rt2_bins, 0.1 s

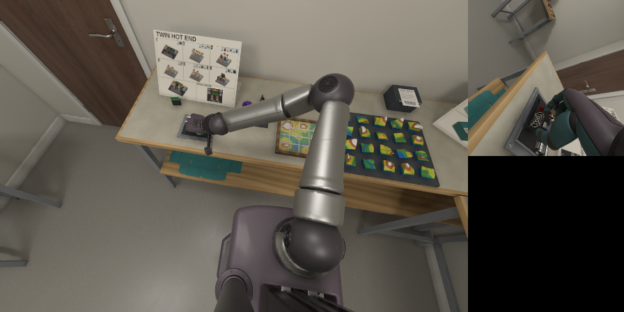R 493 396 63, 45 6 -89, 3 100 8, 21, tips 15 23 124, 15 72 125, 7 45 62, -10 42 56, -22 42 51. Base. Camera 7 164 791, 46 6 -88, 14 -99 0

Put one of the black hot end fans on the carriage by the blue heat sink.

0 127 128 127 129 126 128 241 128 128 128 128 128 128 128 128 128 128 128 128 128 128 128 128 128 128
